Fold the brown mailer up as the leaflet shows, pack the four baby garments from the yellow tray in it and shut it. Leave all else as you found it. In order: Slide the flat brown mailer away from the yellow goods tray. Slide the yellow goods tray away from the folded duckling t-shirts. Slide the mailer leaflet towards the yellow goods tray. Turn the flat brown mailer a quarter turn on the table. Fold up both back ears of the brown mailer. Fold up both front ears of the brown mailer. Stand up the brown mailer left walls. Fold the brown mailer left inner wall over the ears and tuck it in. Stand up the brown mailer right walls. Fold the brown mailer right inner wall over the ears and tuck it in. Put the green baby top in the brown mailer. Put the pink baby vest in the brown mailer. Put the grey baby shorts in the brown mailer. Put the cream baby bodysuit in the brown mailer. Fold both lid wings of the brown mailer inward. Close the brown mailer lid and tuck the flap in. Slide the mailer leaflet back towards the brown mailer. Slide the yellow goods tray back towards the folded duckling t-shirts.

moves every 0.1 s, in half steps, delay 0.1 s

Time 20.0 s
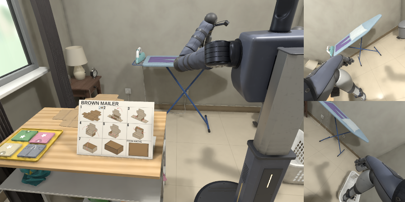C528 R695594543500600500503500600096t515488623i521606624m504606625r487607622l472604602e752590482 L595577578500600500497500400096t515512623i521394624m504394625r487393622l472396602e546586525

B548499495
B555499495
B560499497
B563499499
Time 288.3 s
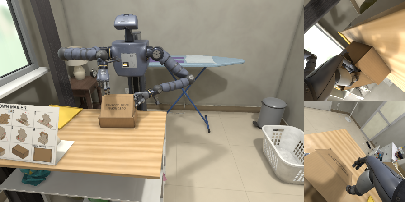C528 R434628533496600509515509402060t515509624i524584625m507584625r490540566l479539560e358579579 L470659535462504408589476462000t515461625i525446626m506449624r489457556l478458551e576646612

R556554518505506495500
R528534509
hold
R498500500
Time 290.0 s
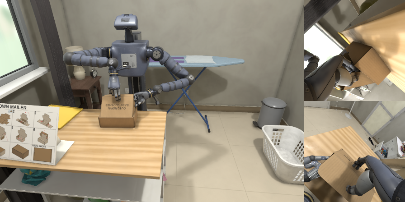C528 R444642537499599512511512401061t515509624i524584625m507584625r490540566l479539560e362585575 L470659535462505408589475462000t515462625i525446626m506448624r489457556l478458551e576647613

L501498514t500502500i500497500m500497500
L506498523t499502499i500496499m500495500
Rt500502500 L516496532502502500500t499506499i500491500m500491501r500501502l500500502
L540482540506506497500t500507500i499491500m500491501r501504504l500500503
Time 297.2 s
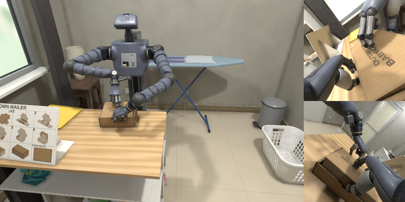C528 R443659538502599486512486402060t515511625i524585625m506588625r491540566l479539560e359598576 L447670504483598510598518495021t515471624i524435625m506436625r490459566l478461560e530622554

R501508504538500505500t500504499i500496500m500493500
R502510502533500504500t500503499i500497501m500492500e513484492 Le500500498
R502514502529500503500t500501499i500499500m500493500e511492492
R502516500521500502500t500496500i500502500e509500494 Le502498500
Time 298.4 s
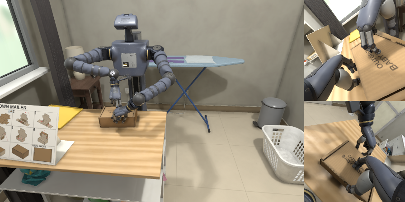C528 R443660539499599515512515402055t515512624i524582625m506581625r491540566l479539560e362594574 L448668503483598510598518496030t515476624i523430625m507431625r490459566l478461560e530620554

R478438492498494500500t501513499i499492500m500493499r500500497l501500497 L532438484
R460444493496488499500t501514498i499492499m500492499l501500497 L542436494i500496500
R444458494493484497500t499496500i500502500m500502500r499500502l500500502e439476544 L545438504
R433470492491482496500t499491501m500505501r499500502l500500502 L548444509498500500500
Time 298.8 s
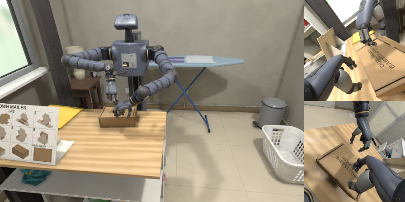C528 R435648537498599512520512403037t516523623i523575625m506575624r490540563l479539557e354588580 L457655501483598510598518496050t515486624i524421625m506420625r490459566l478461560e537615554

R432478494491480496500r500500502 L554452517498500502500
R432482494491480498500r500500501l500500501 L558460526499500504500
R430482494491480498500 L561468536497500505500e573490531
R430482495491480498500 L562476541497500505500e576490539
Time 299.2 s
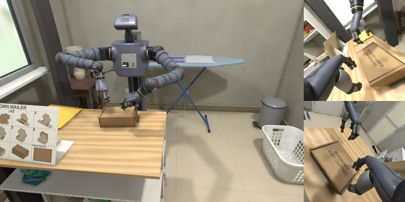C528 R420644535500600505535505406051t515514625i524580625m506580625r490540566l479539560e340588594 L469645506480598507598520496051t515486624i523421625m506420625r490459566l478461560e551612559

R430482495491480498500 L561480546497500505500
R430482494491480496500 L559482546497500505500
R430482493491480496500 L559480544497500505500
R436484493491482498500 L559480544497500505500
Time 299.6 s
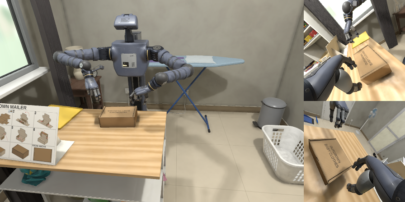C528 R405640534503600498549497413051t515514625i524580625m506580625r490540566l479539560e330590608 L482641516477597504597523495051t515486624i523421625m506420625r490459566l478461560e567611569

R461490497494490499500 L561480546497500505500
R486498499498496500500 L557484543497500505500
L535490524
R502500500 L512498508
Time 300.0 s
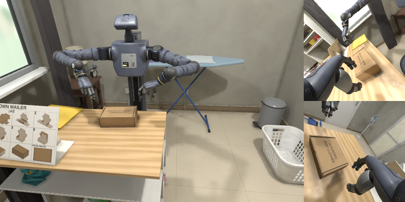C528 R399639533503600495553494415051t515514625i524580625m506580625r490540566l479539560e328591612 L493637525474596501596526495051t515486624i523421625m506420625r490459566l478461560e577610580

hold
L498500498
hold
Rt500497500i500504501m500502500r500500501
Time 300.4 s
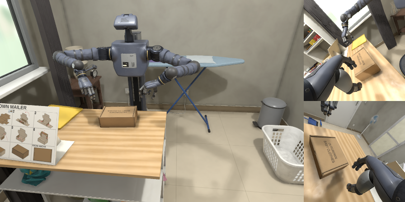C528 R399639533503600496553495415051t515514625i524580625m506580625r490540566l479539560e328591612 L493637524474597502596526495051t515486624i523421625m506420625r490459566l478461560e577610579

Rt500489501i499509501m500508501r500499513l501499504
Rt500482500i498519500m499517501r498510539l501501526
Rt501482499i498519499m498518501r495545553l497524546
Rt501487498m498517499r496567539l491558539
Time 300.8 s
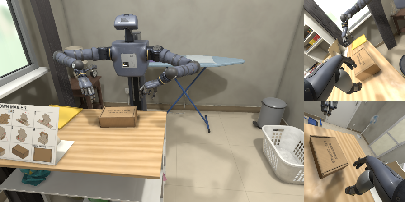C528 R399639533503600496553495415078t515500625i522595626m506592627r489542595l480537577e328591612 L493637524474597502596526495051t515486624i523421625m506420625r490459566l478461560e577610579

Rt500490498i499506499m499511499l493558517
Ri500503499r502522500l495540496
Rr502508498l501514495
Rl500507496
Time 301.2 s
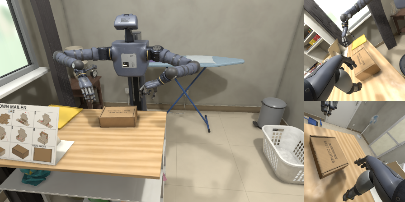C528 R399639533503600496553495415096t515488623i521604625m504606626r487603622l471600605e328591612 L493637524474597502596526495051t515486624i523421625m506420625r490459566l478461560e577610579

hold
R498496498t500508502i500497501m500497500r500496500l500497502
R476476482496508499500t500517502i500488501m500488500r500487500l500490505
R451450464489516498500r500487500l500489504e493486518
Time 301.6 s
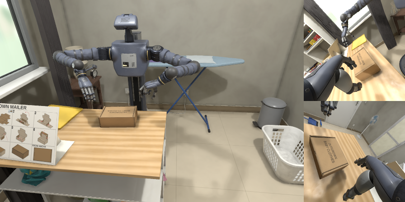C528 R399638533503600495552494415096t515492624i521603625m504604626r488604621l472599605e328590612 L493637524474597502596526495051t515486624i523421625m506420625r490459566l478461560e577610579

R439438456487520496500t500511500i500490500m500489500r500488500l500491503e493480520
R439436456485520497500t500508499i500490499m500489499r500488500l500489501
R439438454486520499500t500510500i500489500m500489500r500488500l500486500
R436438453486520499500t500511500i500489500m500488500r500488500
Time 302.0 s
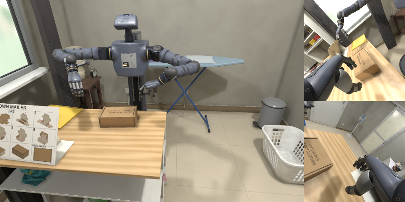C528 R386624523504599485539484409065t515508625i521587625m504588625r488586621l472584609e326587616 L493637524474597502596526495051t515486624i523421625m506420625r490459566l478461560e577610579

R434444453486520499500t500511500i500488500m500488500r500488500l500495500
R432450451485520497500t500499500i500497500m500496500r500496500l500503500
R429462448485522497500t500503499i500497499m500499499r500496500l500499500
R427470444486522499500t500501500i500497500m500497500
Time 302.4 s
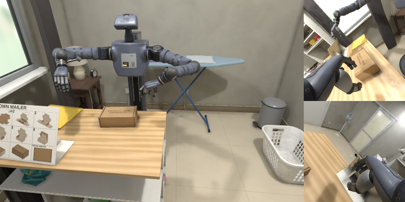C528 R369612510503596472522472406047t515516625i521577625m504578625r488575622l472577609e326586616 L493637524474597502596526495051t515486624i523421625m506420625r490459566l478461560e577610579

R424482443486522499500t500504500i500495500m500495500
R422488441485522497500t500503500e506500487
R423492443485522497500t500504500m500499500e507498484
R423492443486520499500t500510498i500496499m500499499e509500482
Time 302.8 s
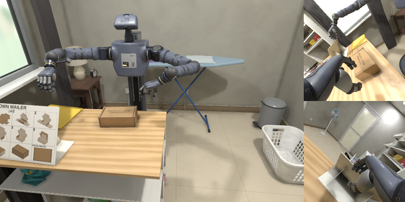C528 R352608497500593462506462408037t515521624i521572625m504573625r488573621l472575609e328586613 L493637524474597502596526495051t515486624i523421625m506420625r490459566l478461560e577610579

R422494441486520499500t500502500i500499500m500499500
R422500441486522499500t500498500i500501500
R431516447486520499500
R443532457487516498500
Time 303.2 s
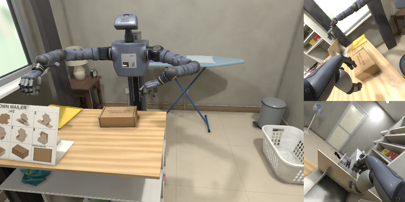C528 R335609484495588453491453412035t515522624i521572625m504572625r488573621l472575609e331588607 L493637524474597502596526495051t515486624i523421625m506420625r490459566l478461560e577610579

R467526476
R490508492496504501500
hold
hold
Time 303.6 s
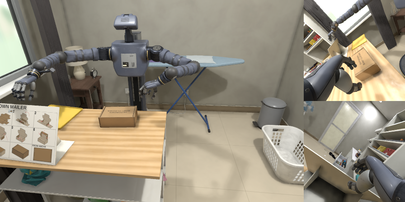C528 R331612481493587451487450414036t515521624i521572625m504572625r488573621l472575609e331590605 L493637524474597502596526495051t515486624i523421625m506420625r490459566l478461560e577610579

hold
hold
R502526487500504500500
R504548477500508500500
R501554473
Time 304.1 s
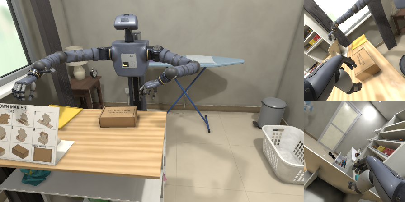C528 R331614480492587451486450415036t515521624i521572625m504572625r488573621l472575609e332590604 L493637524474597502596526495051t515486624i523421625m506420625r490459566l478461560e577610579

R498542476
R497522486
hold
R500498502
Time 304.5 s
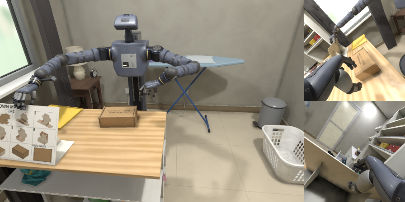C528 R331623475491587451484450415036t515521624i521572625m504572625r488573621l472575609e335594599 L493637524474597502596526495051t515486624i523421625m506420625r490459566l478461560e577610579

hold
Rt500504500i500497500m500496500r500496500l500495500
Ri500496500m500495500r500495500l500494500
Rt500504500i500496500m500495500r500495500l500494500
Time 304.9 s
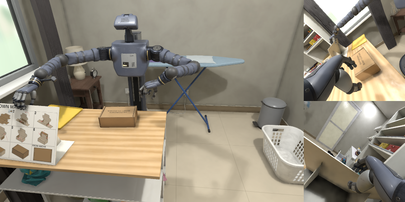C528 R331623475491587451484450415032t515523624i521571625m504570625r488571622l472572609e335594600 L493637524474597502596526495051t515486624i523421625m506420625r490459566l478461560e577610579

Rt500504500i500496500m500495500r500495500l500495500
Ri500496500m500495500r500495500l500495500
Rt500503500i500496500m500495500r500495500l500495500
Rt500504500i500496500m500495500r500495500l501495500
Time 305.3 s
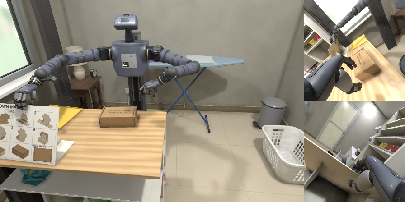C528 R331623475491587451484450415022t515528624i521565625m504564625r488565622l472565609e335594600 L493637524474597502596526495051t515486624i523421625m506420625r490459566l478461560e577610579

Ri500496500m500495500r500495500l501495500
Rt500504500i500496500m500495500r500495500l500495500
Rt500504500i500495500m499500500r500495500l500496500
Rt500504500i500495500m500501499r500499500l500496500
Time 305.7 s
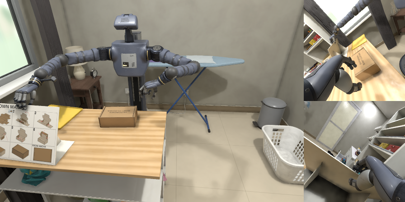C528 R331623475491587451484450415014t515531624i521561625m504560626r488560622l473560609e335594600 L493637524474597502596526495051t515486624i523421625m506420625r490459566l478461560e577610579

Rt500504500i500495500r500501500l500495500
Rt500504500i499500500l500498500
Rt500504500l500501500
Rt499504500
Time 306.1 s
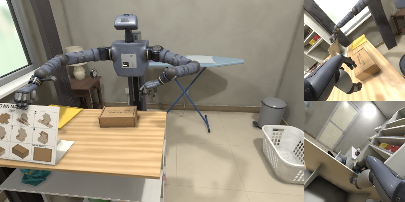C528 R331622475491587451484450415008t516536624i521558626m504561625r488559622l472556609e335594600 L493637524474597502596526495051t515486624i523421625m506420625r490459566l478461560e577610579

Rt499504500m500501500
Rt500504500
Rt500501499i500497499r500499500
Rt501508497i500493498m500498500r500498499l501499500
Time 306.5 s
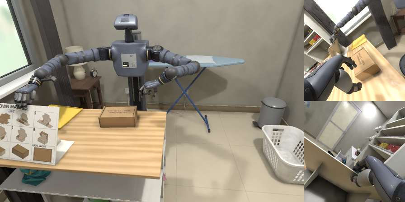C528 R331623475491587451484450415004t515542624i520559626m504562625r488560622l472558609e335594600 L493637524474597502596526495051t515486624i523421625m506420625r490459566l478461560e577610579

Rt502517493i500488496m500495499r500497499l501498500
Rt503522489i500485494m500493497r500496499
Rm500495498l500498499
R502500502t502521490i499485494l500498499 L502498502
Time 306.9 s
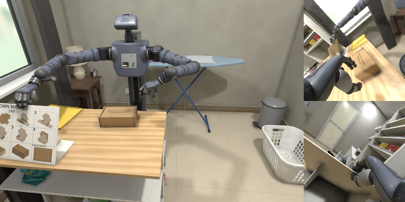C528 R331623475491587451484450415000t516545623i522557625m504558624r487558622l473557609e335594600 L493637524474597502596526495051t515486624i523421625m506420625r490459566l478461560e577610579

R514498501r501496499 L513498506
R529498501e501496496 L524498510
R536498499e502494500 L528498511
R543498500 L528498511
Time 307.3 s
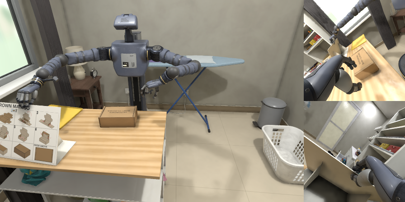C528 R335623475491587451484450415000t516545623i522557625m504558624r488557622l473556609e335594600 L496637526474597501596526495051t515486624i523421625m506420625r490459566l478461560e579609581

R543498500 L528498511
R545500502 L529498513
R551498501 L529498513
R557498502 L528496511
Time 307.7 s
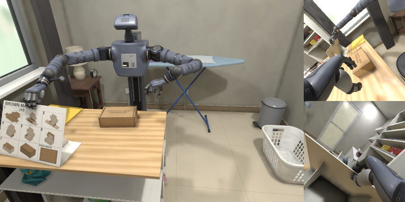C528 R346623475491587451484450415000t516545623i522558625m504557624r488556621l473555609e336594598 L503636529474597502596526495051t515486624i523421625m506420625r490459566l478461560e583608587

R563498501500498500500 L528498511
R567498502e511498484 L530498511
R576498502e514498479 L529498513
R580498502e516500479 L529496513
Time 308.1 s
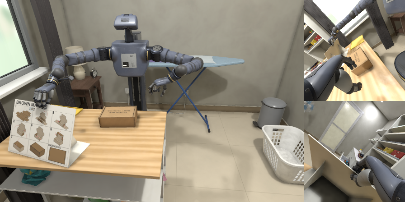C528 R361623475491587451485450415000t516545623i522558626m504557624r488555621l473555609e338595595 L510636531474597502596526495051t515486624i523421625m506420625r490459566l478461560e586606592

R584498503i498483493e520500476 L528496511
R588498502500498500500e525502469 L528498511
R594498501e529502468 L528498511
R596498503e534498465 L528498511
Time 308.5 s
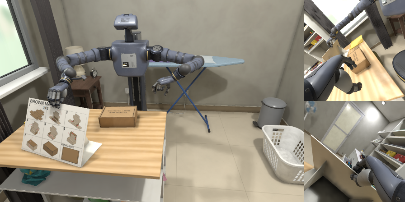C528 R380623476492587451485450415000t516545623i520558626m504557624r488554621l473555609e343595589 L516635533474597501596526495051t515486624i523421625m506420625r490459566l478461560e589604596

R596498503500498500500e536498465 L528498511
R598498502e542500462 L526498511
R598498502e548500461 L518498507
R596500503e550500462
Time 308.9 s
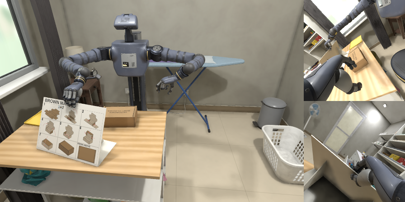C528 R399623476492587451486450415000t516545623i520558626m504557624r488554621l473555609e350595583 L521635535474597502596526495051t515486624i523421625m506420625r490459566l478461560e590603600

R592498502500498500500e552498464
R590498502t501520490m500499500r500499500e551498468
R586498503e553498470
R582498503e556498472
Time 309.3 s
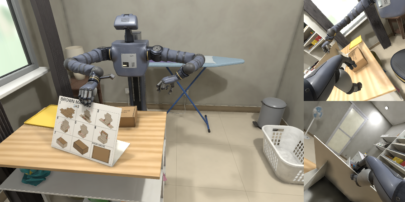C528 R421623477492587450486450415000t516545623i520558626m504557624r488553621l473555609e365595573 L521635535474597502596526495051t515486624i523421625m506420625r490459566l478461560e590603600

R576498502500498500500
R569498502
R562500503
R558500504
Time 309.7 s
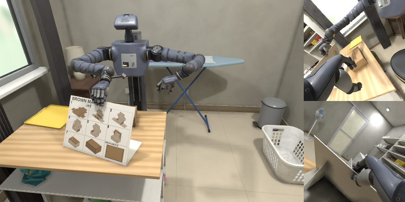C528 R435623477493587450487450414000t516545623i520558626m504557624r488553621l473555609e373595569 L521635535474597502596526495051t515486624i523421625m506420625r490459566l478461560e590603600

R551498503e540496487
R547496502500498500500e539494491
R543498500t500519491r500499499e535492492
R539500501e533500492
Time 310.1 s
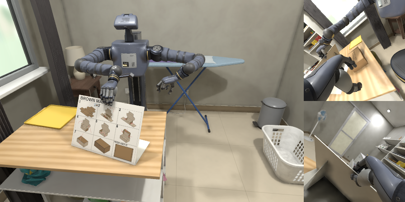C528 R446623477493587451487450414000t516545623i520558626m504557624r488553621l473555609e383595566 L521635535474597502596526495051t515486624i523421625m506420625r490459566l478461560e590603600

R537498501e530502495
R531498502e528496495
R519498503e516498497
hold
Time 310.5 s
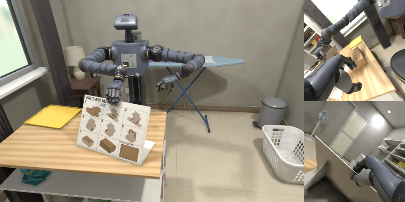C528 R454623477493587451487450414000t516545623i520558626m504557624r488553620l473555609e390595565 L521635535474597502596526495051t515486624i523421625m506420625r490459566l478461560e590603600

hold
hold
hold
hold
R498500500500494500500t500523488i500480491m500498499
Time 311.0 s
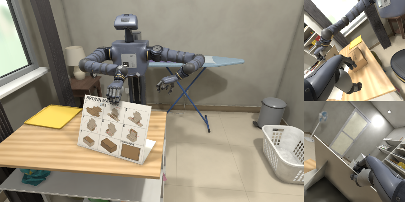C528 R454622477493587450487450414000t516545623i520558626m504557624r488553620l473555609e390595565 L521635535474597502596526495051t515486624i523421625m506420625r490459566l478461560e590603600

R498500500500486500500t500524487
R496500501500480500500i501479491
R496500503500474500500
R498498502500470500500
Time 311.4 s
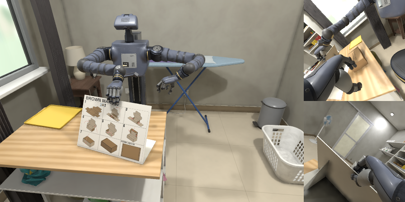C528 R453623477497587450495450414000t516545623i521559626m504556624r488553620l473555609e386595566 L521635535474597502596526495051t515486624i523421625m506420625r490459566l478461560e590603600

R498498502502468500500t495526487i491481492m500496499
R496498503502470500500
R496498503500476500500i492483492m501495497r500496498e469496508
R498498502500482500500
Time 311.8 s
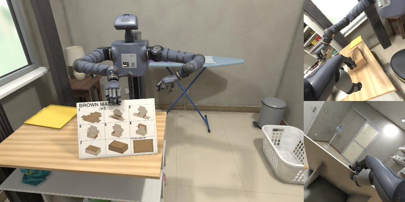C528 R453623478509587451516450415000t515544623i522557626m504556624r488555621l473555609e377596568 L521635535474597502596526495051t515486624i523421625m506420625r490459566l478461560e590603600

R498498500500488500500
hold
hold
R500500500500506500500
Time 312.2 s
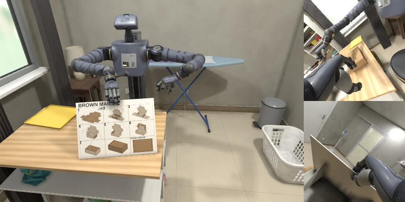C528 R453622478513587452522450416000t514544623i519557625m505556623r488553620l473555609e375595569 L521635535474597502596526495051t515486624i523421625m506420625r490459566l478461560e590603600

R500500500500512500500
R502500500500518500500
R502500500500520500500
R502500500500518500500
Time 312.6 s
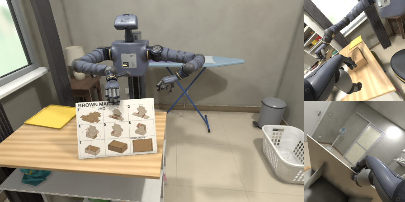C528 R453622478509587451515450415000t514544623i519557625m505556623r487554620l473555609e378596568 L521635535474597502596526495051t515486624i523421625m506420625r490459566l478461560e590603600

R502498500500516500500
Rt503526487m500495498
R500498500
hold
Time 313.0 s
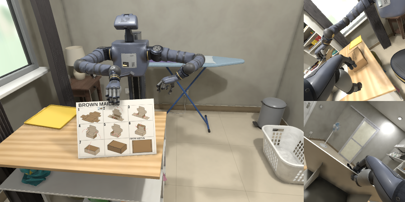C528 R454623478504587450506450413000t513544623i519556625m505557624r487556621l473556609e381596567 L521635535474597502596526495051t515486624i523421625m506420625r490459566l478461560e590603600

hold
Rt502514494i500491497m500497499r501497499
Rt500499500i500499500m501500500r500500501
R500498502t500498500i500501500m500502500r500502500l500502500
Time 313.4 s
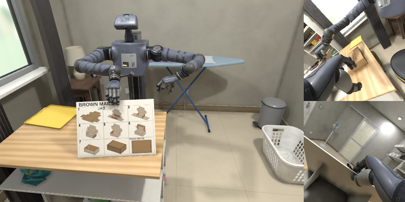C528 R453622478504587450506450413000t514543623i519557625m505557624r488556621l473556609e381596567 L521635535474597502596526495051t515486624i523421625m506420625r490459566l478461560e590603600

Rt500498500i500503500m500503500r500503500l500504500
Rt500498500i500504500m500504500r500505499l500505500
Rt500490500i500508500m500508501r500508500l499509500
Rt501485500i501508500m499509501r500509500l500509500
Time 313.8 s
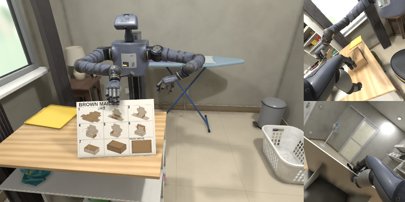C528 R454622478504587450506450413006t514539624i520560625m505560624r487560621l473560609e381596567 L521635535474597502596526495051t515486624i523421625m506420625r490459566l478461560e590603600

Rt501488500m499505501l500508500
Rt501494500
hold
R500498500
R498496502m500501500
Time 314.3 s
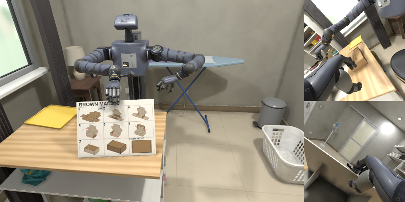C528 R454622478504587450506450413026t515526624i520567625m504567625r487568621l473569609e381596567 L521635535474597502596526495051t515486624i523421625m506420625r490459566l478461560e590603600

R499488508e496486501 Le500502500
R499474514
R489460528
R474450547502502500500
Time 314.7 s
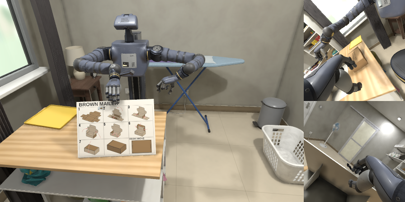C528 R453618480504587450506450413026t515526624i520567625m504568625r487568621l473569609e379592568 L521635535474597502596526495051t515486624i523421625m506420625r490459566l478461560e590603600

R454460561506504499500
R435486565510506500500e432482529
R422506565512508500500e423490536
R418516564512508500500e424500540
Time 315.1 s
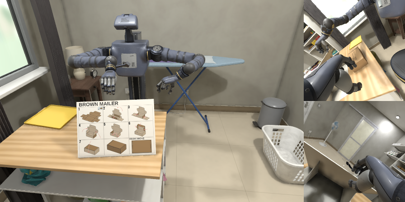C528 R444612492503588453503453412027t515526624i520567625m504568625r487568621l473569609e369589571 L521635535474597502596526495051t515486624i523421625m506420625r490459566l478461560e590603600

R418518562512508498500e427506544
R418520562512506498500e428506550
R418520562512506500500e432506553
R418520562512508500500e432506559
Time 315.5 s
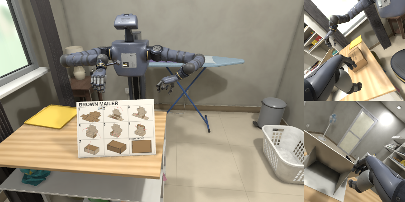C528 R427615505502592460498460408027t515526624i520567625m504568625r487568621l473569609e352590581 L521635535474596502596526495051t515486624i523421625m506420625r490459566l478461560e590603600

R420520561512508500500e436506562
R420520561512508500500e439502568
R420518561512506500500 Le500496498
R420516561512506498500
